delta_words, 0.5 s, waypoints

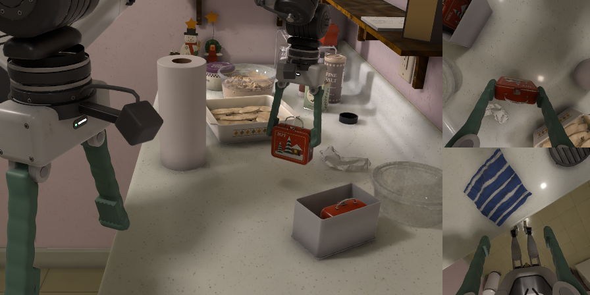R -135 298 398, 0 100 0, -38 0 -93, 124. L 169 444 1043, -5 99 -9, -83 0 55, 92. Camera 560, 1 42 91, 100 -2 0

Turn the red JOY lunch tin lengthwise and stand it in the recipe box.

R right 0 L right 20 up 40 near 100 ccw 28 close 5
